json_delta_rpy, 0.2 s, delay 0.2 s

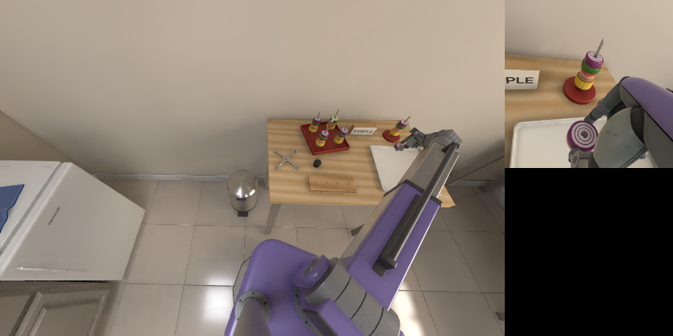R 811 -281 101, 9 26 -96, 94 -34 0, 16, tips 15 20 122, 15 69 123, 6 33 76, -8 29 69, -17 31 61. Base. Camera 20 195 811, 49 19 -85, 36 -93 0

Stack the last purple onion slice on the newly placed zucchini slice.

{"arm": {"position": {"x": 10.1, "y": 43.4, "z": 16.3}, "grip": 0.01}}
